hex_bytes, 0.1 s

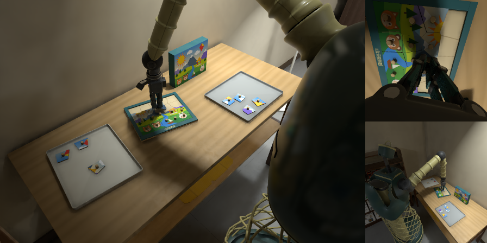R -121 795 948, 1 100 0, -27 0 96, 11. Base. Camera 859, 0 69 72, 100 0 0

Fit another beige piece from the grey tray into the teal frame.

8107F880B8057F37E8FFF800800800
